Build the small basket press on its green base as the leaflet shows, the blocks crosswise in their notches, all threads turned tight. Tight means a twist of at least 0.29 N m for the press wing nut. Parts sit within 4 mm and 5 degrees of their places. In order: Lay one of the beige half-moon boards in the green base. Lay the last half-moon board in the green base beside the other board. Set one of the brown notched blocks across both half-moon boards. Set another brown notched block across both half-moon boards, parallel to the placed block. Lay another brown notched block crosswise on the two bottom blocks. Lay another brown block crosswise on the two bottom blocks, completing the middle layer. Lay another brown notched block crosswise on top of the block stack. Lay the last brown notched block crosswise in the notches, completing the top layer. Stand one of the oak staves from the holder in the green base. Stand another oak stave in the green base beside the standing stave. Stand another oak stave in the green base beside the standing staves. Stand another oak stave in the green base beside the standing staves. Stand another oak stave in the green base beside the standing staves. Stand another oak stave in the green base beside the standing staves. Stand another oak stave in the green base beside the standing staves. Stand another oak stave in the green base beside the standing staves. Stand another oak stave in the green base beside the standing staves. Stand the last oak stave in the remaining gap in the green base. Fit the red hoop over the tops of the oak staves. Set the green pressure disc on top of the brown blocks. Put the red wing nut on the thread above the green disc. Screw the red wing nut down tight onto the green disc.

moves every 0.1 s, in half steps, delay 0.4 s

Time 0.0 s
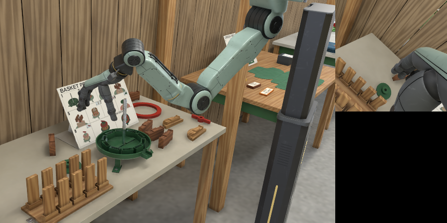C524 R449638547500600500411500546115t519487648i527625649m505626650r484626645e535632577

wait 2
Ri501500500m501500500r500488501
Ri502500500m502500500r500451492
Ri503500500m502500500r502430465
Rm502500500r503441438
Rr504473445
hold
Rr500500491
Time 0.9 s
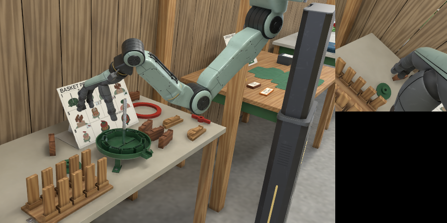C524 R449638547500600500411500546115t519487648i529625649m507626650r483591643e535632577

Ri500499500
R505502515503498500500t500504501i500494501m500496500
R514508536507494498500t500507501i500491501m500493500
R524514561513492498500t500510501i500489500m500490500
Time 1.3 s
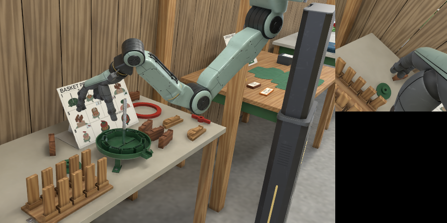C524 R449638547500600500411500546115t519487647i530625649m508626650r487548580e535632577

R532518583518488497500t500510500i500490500m500490500
R535520594520486496500t500510500i500490500m500489500
R537522595521486497500t500510500i500490500m500489500
R538524594521486497500t500511500i500489500m500489500
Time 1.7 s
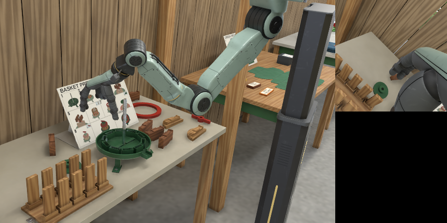C524 R452640555501600505409498542103t520494649i530615650m508619650r487548580e538636580

R538524594521486497500t500511500i500489500m500489500
R537522595521488500500t500511500i500489500m500489500
R537522595521488500500t500510500i500489500m500489500
R531520580520488499500t500510500i500495500m500489500
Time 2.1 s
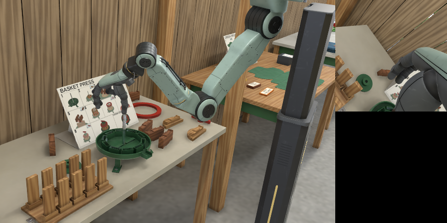C524 R459644574501598519406495533080t520505649i530603650m508606650r487548580e544644588

R523514556514492499500t500508500i500496500m500495500
R514508533508496499500t500502500m500496500
Rt500503500
Rt500504499i500497499m500496499r500500499
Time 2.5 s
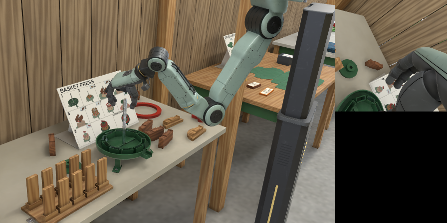C524 R468649595499594533403491522053t520519649i530589650m508592650r487548580e554654599

Rt500501500i501500500m501500500r500501500
R500500500t499500500m500501500r500500501
R508506515497502500500t500499500r500500501
R522514535493506502500
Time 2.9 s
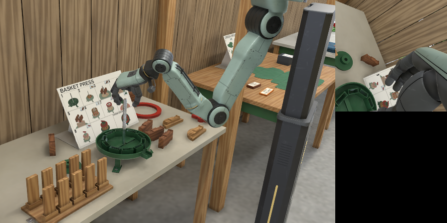C524 R470650601498592538402490518043t520524649i530587650m508587650r487548580e560657604

R536524560489510501500
R549534582486514501500
R552538593485514503500
R551540594486512504500
